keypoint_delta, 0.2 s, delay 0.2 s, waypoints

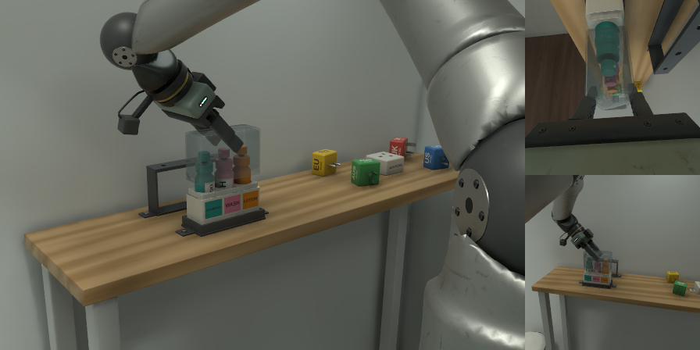R -60 200 892, 55 71 44, -63 0 78, 47. Camera 343, 0 28 96, 100 -1 0

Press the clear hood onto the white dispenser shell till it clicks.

R501511500492503507503502493
